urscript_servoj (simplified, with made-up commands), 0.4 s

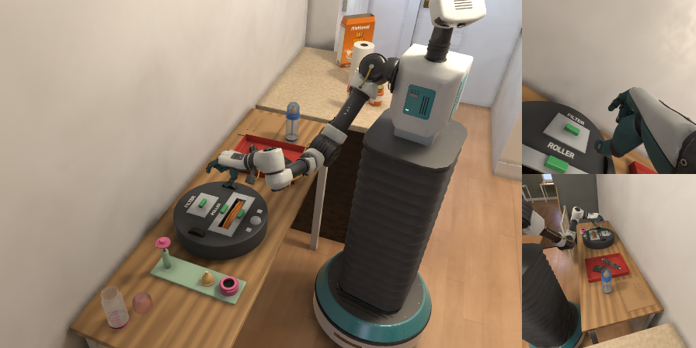R joints 31 13 75 -52 -84 69, 535 -492 197, 9 -49 -87, 17 -85 49, 40, tips 15 9 124, 15 84 126, 6 44 74, -10 40 66, -21 39 60. Torso joints 424. Base. Camera 1417 250 1126, -66 -42 -62, -55 84 1
servoj([0.5493, 0.2297, 1.3057, -0.9062, -1.4640, 1.2024])
rq_move(149)
set_thumb([0.015, 0.009, 0.124])
set_index([0.015, 0.084, 0.126])
set_middle([0.006, 0.044, 0.074])
set_ring([-0.010, 0.040, 0.066])
set_little([-0.021, 0.039, 0.060])
set_torso([0.424])
set_base([0.000, 0.000, 0.0000])

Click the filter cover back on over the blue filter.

halt
